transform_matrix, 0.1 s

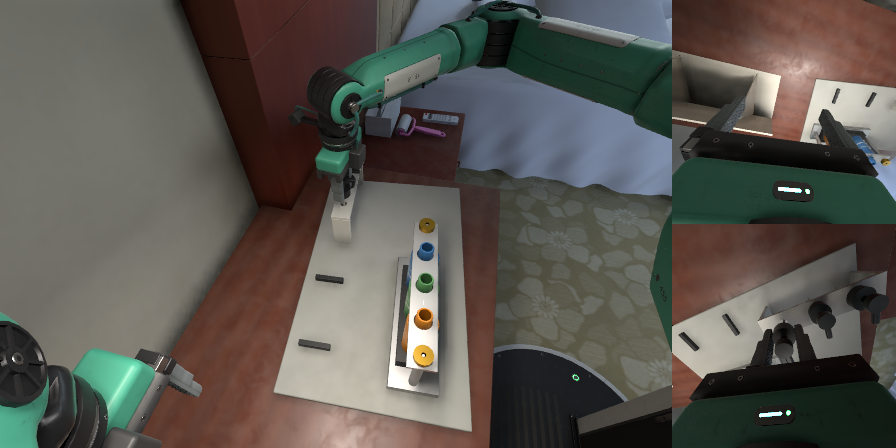R 619 -240 924, 1 0 -100, -13 -99 0, 31. L 663 252 1062, 0 0 -100, 0 -100 0, 110. Camera 472 227 1414, 22 -59 -78, -96 -26 -7
right matrix: 0.991 -0.131 0.006 0.619 -0.131 -0.991 0.000 -0.240 0.006 -0.001 -1.000 0.924; gripper: 0.031
left matrix: 1.000 0.001 -0.002 0.663 0.001 -1.000 0.002 0.252 -0.002 -0.002 -1.000 1.062; gripper: 0.110

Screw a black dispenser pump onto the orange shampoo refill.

right matrix: 0.991 -0.131 0.003 0.619 -0.131 -0.991 0.000 -0.240 0.003 0.000 -1.000 0.955; gripper: 0.000
left matrix: 1.000 0.001 -0.001 0.662 0.001 -1.000 0.001 0.252 -0.001 -0.001 -1.000 1.062
